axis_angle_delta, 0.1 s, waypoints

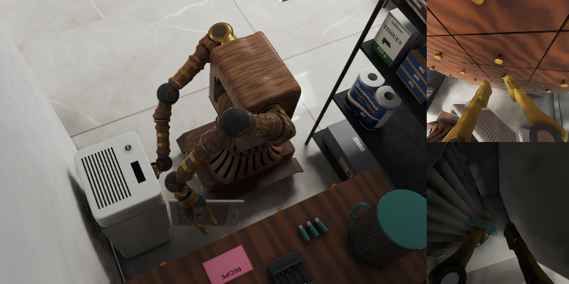R 572 21 328, 66 -16 -73, -45 -87 -21, 27. L 404 432 677, -27 69 -67, 93 37 0, 27. Camera 601 771 2050, -23 -41 -88, -90 43 4

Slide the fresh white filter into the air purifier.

right position: -4.2 2.0 0.9; rotation: 0.10 -0.64 0.76 0.3
left position: 0.0 0.0 0.0; rotation: -0.11 -0.35 0.93 0.4
